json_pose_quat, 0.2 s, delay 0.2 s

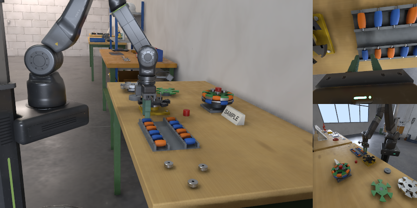R 259 -353 47, 0 0 -100, -64 -77 0, 34. Base. Camera -584 -1010 388, 78 56 -27, 59 -80 3
{"arm": {"position": [0.259, -0.353, 0.047], "rotation": [0.000, 0.939, -0.343, 0.000], "gripper": 0.034}, "base": [0.000, 0.000, 0.000]}

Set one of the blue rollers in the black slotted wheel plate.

{"arm": {"position": [0.260, -0.354, 0.040]}}
